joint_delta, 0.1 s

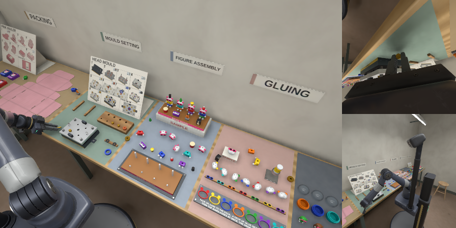R joints -66 60 74 -48 63 -52, 395 399 829, 57 -36 -74, 53 85 0, 13. Torso joints 491. Base. Camera 48 -525 1736, 61 29 -74, 43 -90 0

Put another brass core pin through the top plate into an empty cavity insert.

R535444514604454400487 B500500500
